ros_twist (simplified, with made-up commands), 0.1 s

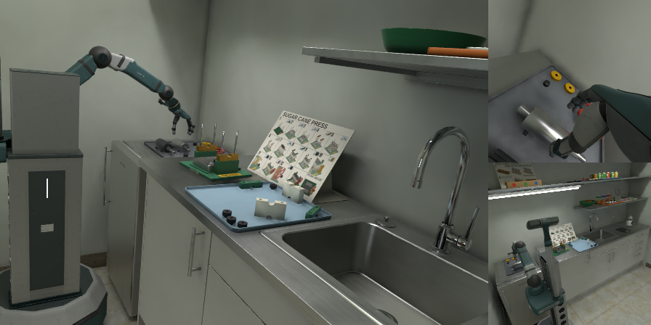R 112 -679 953, 4 0 -100, 0 -100 0, 71, tips 15 5 125, 21 90 125, 4 91 125. Base. Camera -1847 185 1371, 81 -53 -25, -52 -85 12

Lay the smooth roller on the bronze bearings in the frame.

twist: {linear: {x: -0.003, y: 0.001, z: -0.051}, angular: {x: 0.00, y: 0.00, z: 0.00}}
gripper: {position: 0.073}
thumb: {thumb_x: 0.000, thumb_y: 0.000, thumb_z: 0.000}
index: {index_x: 0.000, index_y: 0.000, index_z: 0.000}
middle: {middle_x: 0.000, middle_y: 0.000, middle_z: 0.000}
cmd_vel: {linear: {x: 0.000, y: 0.000}, angular: {z: 0.00}}
